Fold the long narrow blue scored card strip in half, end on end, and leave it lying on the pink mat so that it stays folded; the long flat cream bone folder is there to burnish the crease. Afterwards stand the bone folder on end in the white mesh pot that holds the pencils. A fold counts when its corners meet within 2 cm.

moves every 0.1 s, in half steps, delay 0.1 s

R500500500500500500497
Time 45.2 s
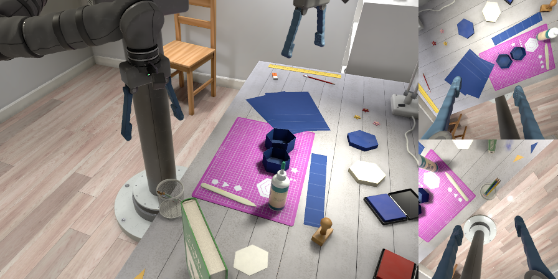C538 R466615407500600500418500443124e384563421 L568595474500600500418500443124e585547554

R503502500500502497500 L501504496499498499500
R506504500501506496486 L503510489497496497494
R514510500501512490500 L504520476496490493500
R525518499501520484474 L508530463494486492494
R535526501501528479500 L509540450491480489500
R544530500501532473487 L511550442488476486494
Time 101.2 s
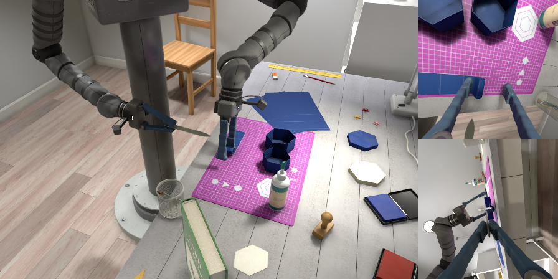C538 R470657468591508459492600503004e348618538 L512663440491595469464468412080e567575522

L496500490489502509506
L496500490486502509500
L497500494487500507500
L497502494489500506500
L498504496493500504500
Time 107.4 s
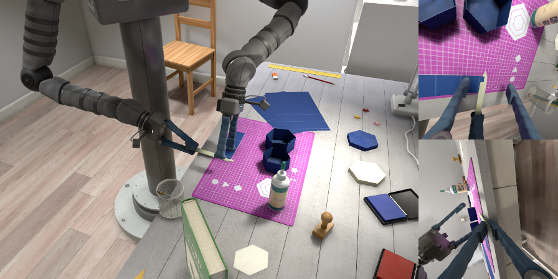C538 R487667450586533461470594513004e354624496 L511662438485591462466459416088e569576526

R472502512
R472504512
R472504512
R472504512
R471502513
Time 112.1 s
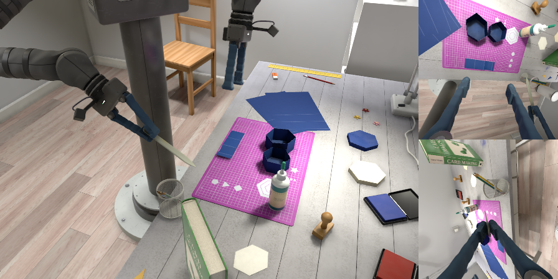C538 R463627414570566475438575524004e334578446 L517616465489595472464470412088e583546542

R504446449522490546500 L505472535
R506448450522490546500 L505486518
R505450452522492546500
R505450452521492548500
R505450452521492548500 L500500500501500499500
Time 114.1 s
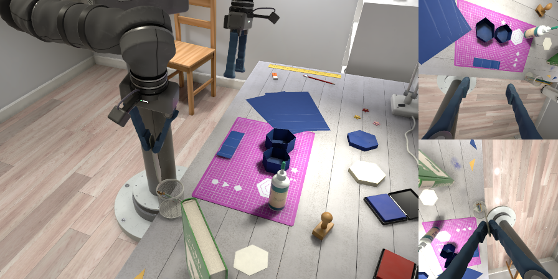C538 R469611384490598517404486525004e406547420 L519611471491597476464474411088e584541545

hold
R500510500
R500520500
R501538501
R501554501
R501566501501500499500
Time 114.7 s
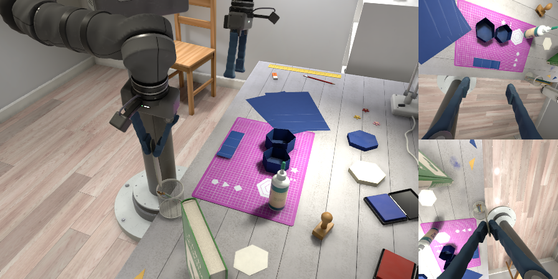C538 R469616384490598517404486525004e407550420 L519611471491597476464474411088e584541545

R500572500
R500566500
R501558501
R501546501
R503536500
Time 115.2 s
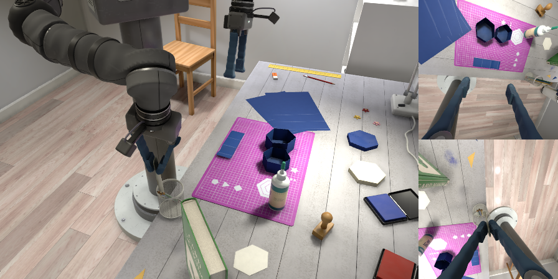C538 R469628384490598518404486525004e408556422 L519611471491597476464474411088e584541545

R503530500
R501526501
R500524500
R500520500
hold
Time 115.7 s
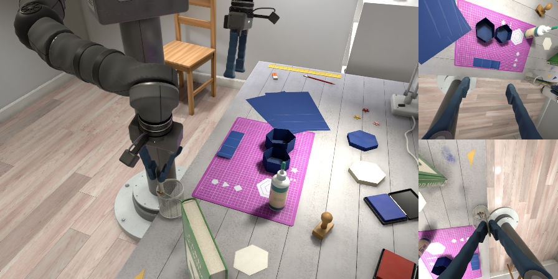C538 R469634384490598518404486525004e409560423 L519611471491597476464474411088e584541545

R501508501
hold
R500502500
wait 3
R500502500500500500528
hold
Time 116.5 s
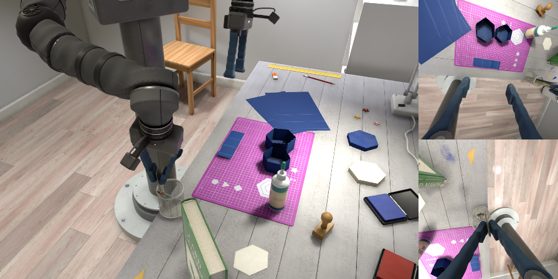C538 R469635384490598518404486525004e409560423 L519611471491597476464474411088e584541545

hold
hold
hold
hold
hold
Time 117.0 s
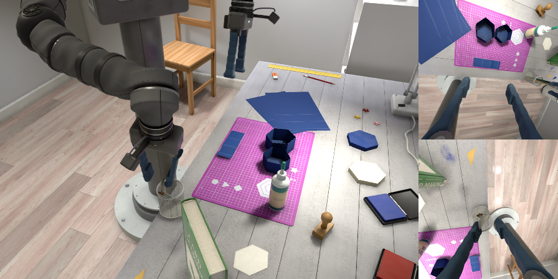C538 R469635384490598518404486525034e409561423 L519611471491597476464474411088e584541545

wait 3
R500498500
R500490497
R498476496
R498454493
R498434490
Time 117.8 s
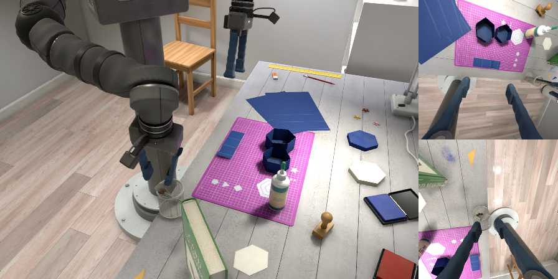C538 R469632384490598518404486525034e409559422 L519611471491597476464474411088e584541545

R498416487
R494410489500500500503
R486408500
R475410518500500500506
R464418538
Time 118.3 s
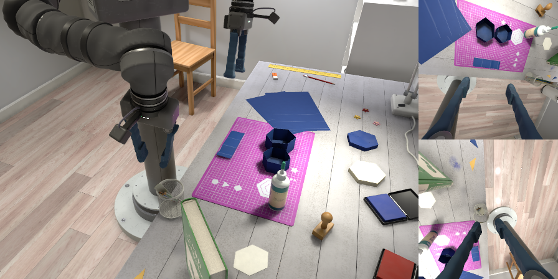C538 R467615383491598517404487525039e405550420 L519611471490597476464474411088e584541545

R452428553501500501504
R448440563
R446448565
R457460553
R468472539
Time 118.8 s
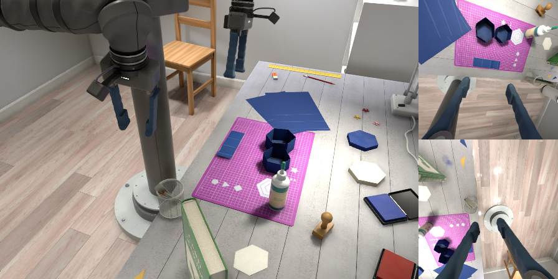C538 R458602394491598517404487524043e388542418 L519611471490597476464474411088e584541545

R481484523
hold
hold
hold
hold
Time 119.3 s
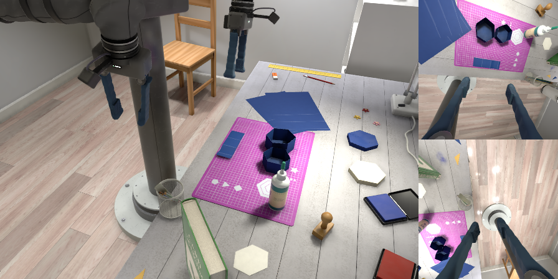C538 R456600397490598518404486525043e385540418 L519611471491597476464474411088e584541545

hold
hold
hold
hold
hold
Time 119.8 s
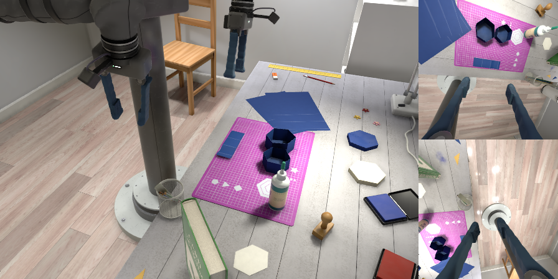C538 R455600397490598518404486524043e385540418 L519611471491597476464474411088e584541545

hold
hold
hold
hold
hold
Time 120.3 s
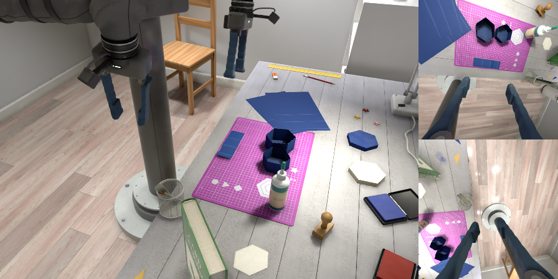C538 R456600397490598518404486524043e385540418 L519611471491597476464474411088e584541545

done
